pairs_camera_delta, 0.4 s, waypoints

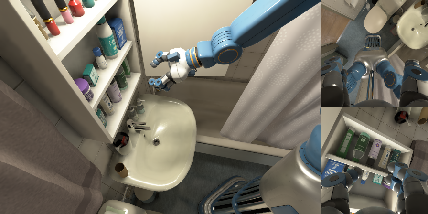R -13 -112 519, -84 21 50, 4 94 -33, 48, tips 0 -36 116, 15 35 117, -15 35 117. L 289 119 56, 5 59 81, -53 -67 52, 115, tips 0 72 116, 15 -71 117, -15 -71 117. Camera 1731, -5 -59 -81

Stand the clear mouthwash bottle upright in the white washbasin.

R: position x=-48 y=-21 z=+117 rotation rx=-15.6 ry=-4.9 rz=+13.9 grip=+4 thumb thumb_x=+0 thumb_y=-2 thumb_z=+1 index index_x=+0 index_y=+2 index_z=+0 middle middle_x=+0 middle_y=+2 middle_z=+0 | L: position x=+0 y=+0 z=+0
